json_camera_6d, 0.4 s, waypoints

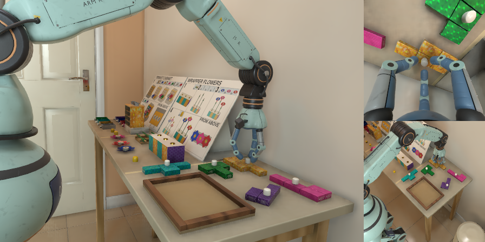R 205 107 820, -4 98 18, -42 -18 89, 29, tips 0 -23 147, 19 11 146, -19 11 146. Base. Camera 285, 4 -98 -18
{"arm": {"position": [0.205, 0.107, 0.820], "rotation": [-0.909, 0.044, -0.416, -0.416, -0.180, 0.891], "gripper": 0.029, "thumb": [0.000, -0.023, 0.147], "index": [0.019, 0.011, 0.146], "middle": [-0.019, 0.011, 0.146]}, "base": [0.000, 0.000, 0.000]}

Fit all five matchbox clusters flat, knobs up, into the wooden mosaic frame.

{"arm": {"position": [0.205, 0.117, 0.822], "rotation": [-0.909, 0.045, -0.415, -0.416, -0.180, 0.891], "gripper": 0.029, "thumb": [0.000, -0.023, 0.146], "index": [0.020, 0.011, 0.147], "middle": [-0.020, 0.011, 0.147]}, "base": [0.000, 0.000, 0.000]}
